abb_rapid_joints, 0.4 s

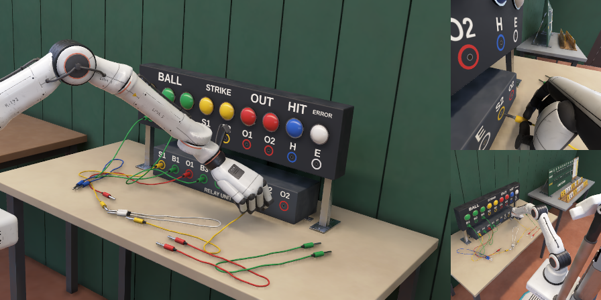R joints 25 52 76 -72 29 123, 793 -403 42, 49 0 -87, -1 -100 -1, 0, tips 26 50 154, 27 77 156, 9 64 89, -14 61 79, -31 59 72. Torso joints 523. Base. Camera -639 -1308 755, 77 56 -30, 60 -80 7
MoveAbsJ [24.5,51.5,76.5,-72.1,29.4,122.5], vmax, fine, tool0;
g_MoveTo 0.0;
Set_thumb [25.5,50.3,154.1];
Set_index [26.6,77.1,156.2];
Set_middle [9.3,64.0,88.7];
Set_ring [-14.2,61.1,79.4];
Set_little [-31.3,59.4,71.8];
Set_torso [522.6];
Set_base [0.0,0.0,0.0];

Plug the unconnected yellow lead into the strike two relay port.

MoveAbsJ [24.5,52.3,75.0,-69.6,30.5,118.8], vmax, fine, tool0;
Set_thumb [27.5,58.8,150.6];
Set_index [27.5,69.6,151.7];
Set_middle [9.3,64.0,87.8];
Set_ring [-15.0,61.7,78.9];
Set_little [-31.0,59.8,71.3];
Set_base [0.1,0.0,0.0];
